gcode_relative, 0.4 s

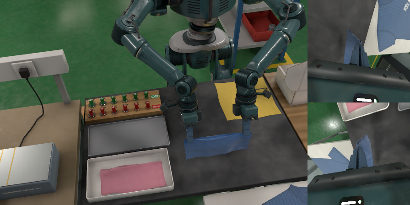R 619 -173 168, 37 0 -93, -93 0 -37, 3. L 623 35 169, 37 0 -93, 93 -1 37, 3. Base. Camera 1318 -317 1097, -70 3 -72, 11 99 -7

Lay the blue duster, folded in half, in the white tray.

T1 G91 G1 X16.9 Y-45.3 Z11.3 A0.1 B-10.1 C0.0 S0.0
T2 G91 G1 X16.2 Y-46.2 Z11.0 A-0.2 B-10.0 C0.1 S0.0
